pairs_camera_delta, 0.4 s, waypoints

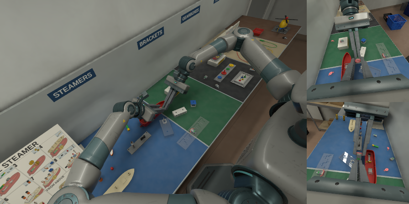R 65 30 848, -42 86 28, -70 -51 51, 4. L 36 36 813, 59 1 81, 69 51 -51, 23. Base. Camera 786, -11 -64 -76

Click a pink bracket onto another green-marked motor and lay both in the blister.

R: position x=+0 y=-1 z=+2 rotation rx=+0.2 ry=+0.2 rz=+0.0 grip=-4 | L: position x=-7 y=+2 z=-6 rotation rx=+0.0 ry=+0.4 rz=+0.3 grip=+13 | base forward=+0 left=+0 turn_left=+0.0
